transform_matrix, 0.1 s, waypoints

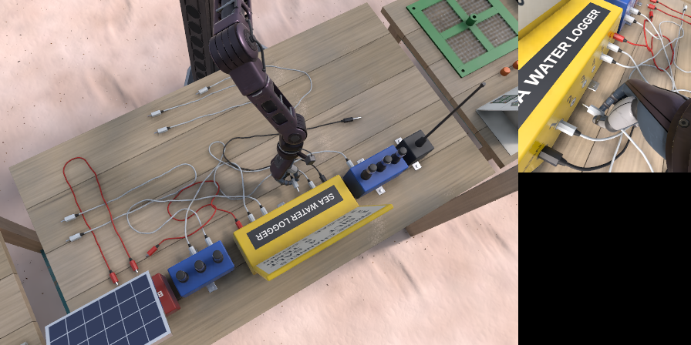R 463 -485 49, 52 15 -84, -45 -79 -42, 3, tips 15 28 105, 14 50 105, 6 37 53, -9 36 47, -18 35 43. Base. Camera 509 -885 1231, -11 30 -95, 86 51 6
matrix: 0.725 -0.453 0.519 0.463 -0.600 -0.786 0.151 -0.485 0.339 -0.420 -0.842 0.049; gripper: 0.003; thumb: 0.015 0.028 0.105; index: 0.014 0.050 0.105; middle: 0.006 0.037 0.053; ring: -0.009 0.036 0.047; little: -0.018 0.035 0.043
base: 0.000 0.000 0.000

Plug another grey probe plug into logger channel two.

matrix: 0.759 -0.407 0.509 0.478 -0.556 -0.811 0.182 -0.492 0.339 -0.421 -0.842 0.044; gripper: 0.000; thumb: 0.016 0.040 0.101; index: 0.015 0.039 0.101; ring: -0.009 0.036 0.046; little: -0.018 0.034 0.043
base: 0.000 0.000 0.001
